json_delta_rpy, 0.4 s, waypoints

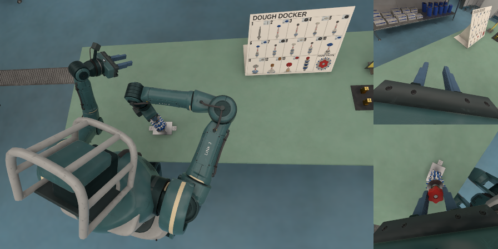R 341 33 203, -1 0 -100, -63 -78 1, 33. L 535 202 273, 71 -44 -55, -54 -84 -1, 36. Base. Camera 101 -316 1074, 26 21 -94, 29 -95 -13

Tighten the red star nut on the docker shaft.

{"right": {"position": {"x": 0.1, "y": -0.1, "z": 0.0}, "rotation": {"roll": 0.0, "pitch": 0.0, "yaw": 0.5}, "grip": 0.51}, "left": {"position": {"x": -0.1, "y": 0.1, "z": -0.2}}}
